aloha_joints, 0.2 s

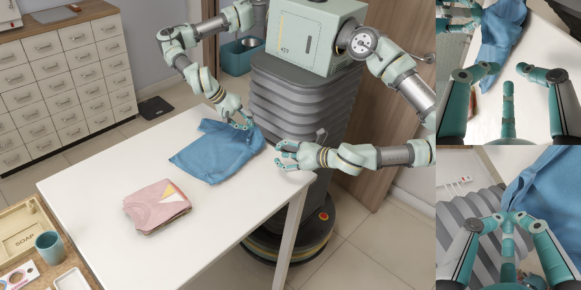R joints 76 29 -90 109 -87 79 -56, 325 11 940, -51 46 -73, 9 -82 -57, 0, tips 0 -8 148, 6 4 149, -4 2 147. L joints 23 71 -49 122 133 -47 -2, 343 172 915, 8 -88 -47, -87 17 -46, 26, tips 0 21 147, 18 -11 146, -19 -11 147. Torso joints 390. Base. Camera 1034 640 1642, -51 -57 -65, -74 67 0
[0.394, 1.238, -0.848, 2.123, 2.315, -0.818, -0.032, 0.19, 0.000, 0.021, 0.147, 0.018, -0.011, 0.146, -0.019, -0.011, 0.147, 1.325, 0.502, -1.570, 1.897, -1.524, 1.376, -0.981, 0.00, 0.000, -0.008, 0.148, 0.006, 0.004, 0.149, -0.004, 0.002, 0.147, 0.390, 0.000, 0.000, 0.000]

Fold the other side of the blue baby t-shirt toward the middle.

[0.392, 1.239, -0.847, 2.122, 2.318, -0.819, -0.035, 0.19, 0.000, 0.021, 0.147, 0.018, -0.011, 0.146, -0.019, -0.011, 0.147, 1.322, 0.505, -1.568, 1.884, -1.508, 1.389, -1.012, 0.30, 0.000, 0.020, 0.128, -0.030, -0.018, 0.116, 0.028, -0.016, 0.118, 0.390, 0.000, 0.000, 0.000]
